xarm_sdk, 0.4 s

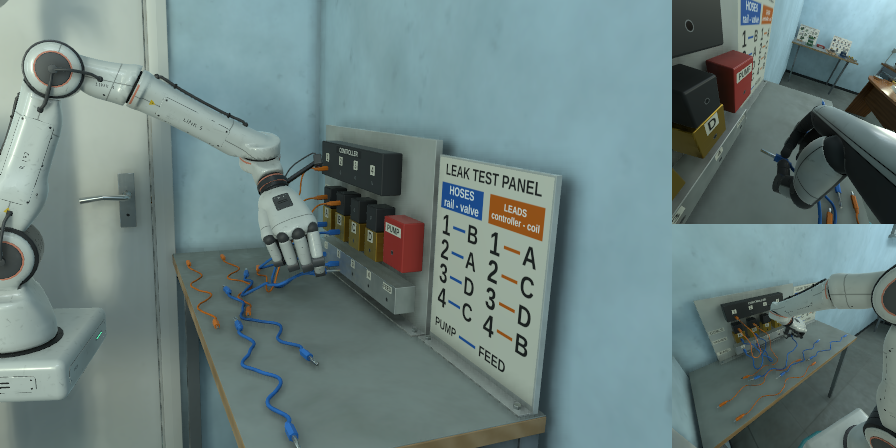R 652 -9 87, 32 3 -95, 10 -99 0, 0, tips 24 53 155, 26 79 157, 9 62 95, -14 59 85, -30 57 77. Base. Camera 545 -1131 436, 12 97 -21, 99 -12 2
arm.set_servo_cartesian([652.5, -8.6, 87.0, 179.7, -18.6, 6.0])
arm.set_gripper_position(0)
arm.move_thumb(24.1, 53.1, 154.9)
arm.move_index(26.4, 78.6, 156.8)
arm.move_middle(9.4, 62.4, 95.1)
arm.move_ring(-14.4, 58.7, 84.9)
arm.move_little(-30.4, 57.3, 77.0)
base.move(0.0, 0.0, 0.0)

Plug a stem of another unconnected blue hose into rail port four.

arm.set_servo_cartesian([699.6, 12.6, 50.0, 180.3, -19.8, 19.3])
arm.move_thumb(27.1, 71.0, 144.9)
arm.move_index(29.9, 61.4, 146.8)
arm.move_middle(9.3, 62.4, 94.4)
arm.move_ring(-14.4, 59.7, 83.9)
arm.move_little(-30.0, 57.2, 76.3)
